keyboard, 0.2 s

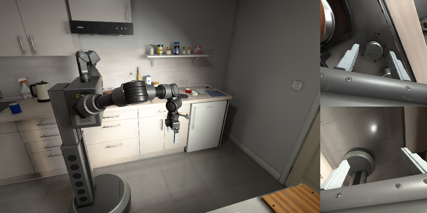R 82 540 797, 0 100 0, 25 0 -97, 110. L -695 662 1664, 22 97 -10, -41 0 -91, 60. Base. Camera 1618, 0 40 92, 100 -1 0

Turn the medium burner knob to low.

L> f10
